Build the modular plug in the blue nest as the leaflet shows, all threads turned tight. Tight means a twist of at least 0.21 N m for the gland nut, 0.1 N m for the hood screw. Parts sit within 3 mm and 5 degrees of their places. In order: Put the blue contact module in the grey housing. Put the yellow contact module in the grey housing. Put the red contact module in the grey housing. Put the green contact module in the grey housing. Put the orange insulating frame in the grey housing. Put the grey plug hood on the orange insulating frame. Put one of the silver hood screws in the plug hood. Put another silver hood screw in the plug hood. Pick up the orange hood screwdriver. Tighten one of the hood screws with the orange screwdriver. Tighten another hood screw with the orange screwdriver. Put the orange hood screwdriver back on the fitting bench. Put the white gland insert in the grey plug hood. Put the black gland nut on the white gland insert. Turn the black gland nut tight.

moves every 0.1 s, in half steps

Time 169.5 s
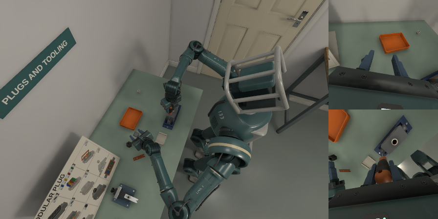C560 R512727381501600499587499550033e544671449 L459747351446557562575500566050e520711249

R498508499498608499500
R498508499498602499500
R501508498500564500500
R501508498500524500500
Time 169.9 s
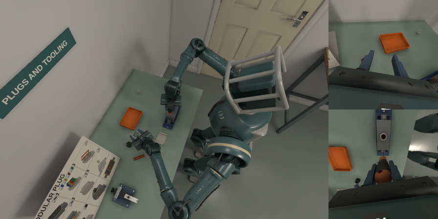C560 R512727381501600498599498487033e545667448 L459747351446557562575500566050e520711249

hold
R500506500498502499500
hold
R500498500
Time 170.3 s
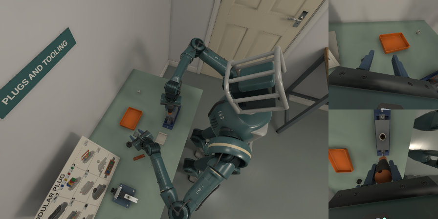C560 R512727381501600498599498485033e545667448 L459747351446557562575500566050e520711249

R500492500498494499500
R500490500500458500500
R500494500500418500500
R500498500500398500500
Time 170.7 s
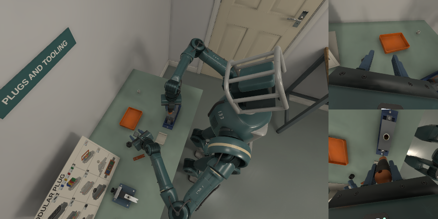C560 R512726381502600498599499516033e545668449 L459747351446557562575500566050e520711249

R498500499500394500500
R500500500500394500500
R500500500500394500500
R500500500500394500500
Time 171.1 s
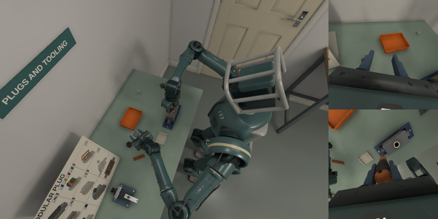C560 R512726381502600499559500581033e544672449 L459747351446557562575500566050e520711249

R500500500500394500500
R500500500500394500500
R502500501500394500500
R500500500500396500500
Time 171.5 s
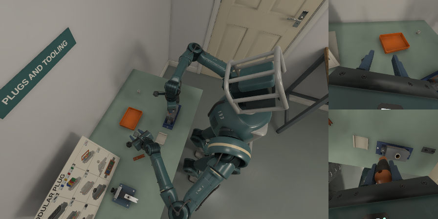C560 R512726381501600499484501599033e543676449 L459747351446557562575500566050e520711249

R500500500500396500500
R500498500500394500500
R500498500500394500500
R500500500500394500500
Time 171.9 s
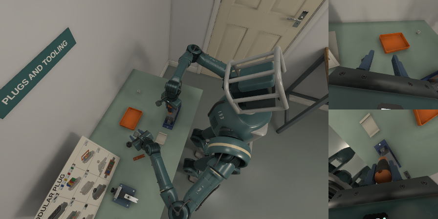C560 R512725381500600499420501559033e543679449 L459747351446557562575500566050e520711249

R500500500500394500500
R500500500500394500500
R500500500500394500500
R500500500500394500500
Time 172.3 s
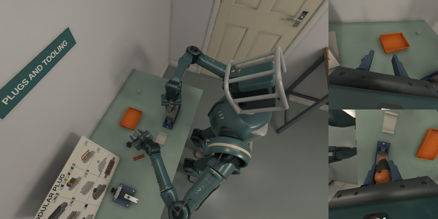C560 R512726381500600499401500485033e542682450 L459747351446557562575500566050e520711249

R500500500500394500500
R500500500500394500500
R500500500502394501500
R500500500502394501500
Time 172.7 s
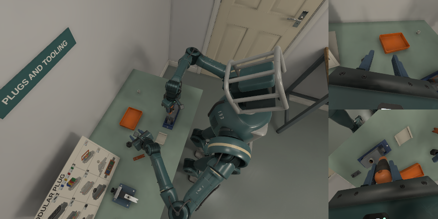C560 R512726382500600498441498419033e542684450 L459747351446557562575500566050e520711249

R503500499500402500500
R502502501500438500500
R500506500500476500500
R500510500
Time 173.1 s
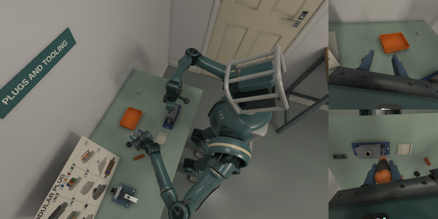C560 R512726382500600498484498401033e542685450 L459747351446557562575500566050e520711249

R500510500500508500500
R500506500500544500500
R498506499500582500500
R498506499500602500500
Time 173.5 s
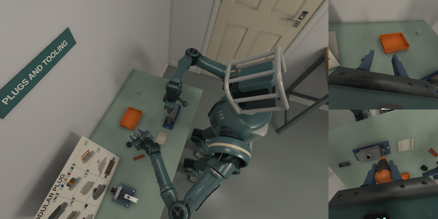C560 R512727382500600498456498410033e542685450 L459747351446557562575500566050e520711249

R500506500500608500500e502486501
R500506500500608500500
R499506502498608499500
R499506502498608499500
